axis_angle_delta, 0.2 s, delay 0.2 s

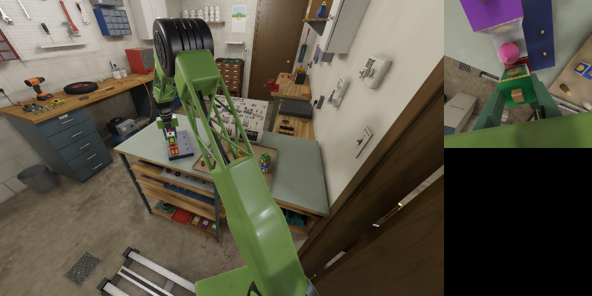R 874 273 145, 0 0 -100, 8 -100 0, 45. Base. Head -14 38. Camera 24 173 691, 77 -20 -61, -25 -97 0

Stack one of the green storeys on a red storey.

position: -0.1 -0.2 -0.6; rotation: 0.03 -0.01 1.00 0.5; gripper: 3.6
base: 0.0 0.0 0.0
head: -0.1 0.0
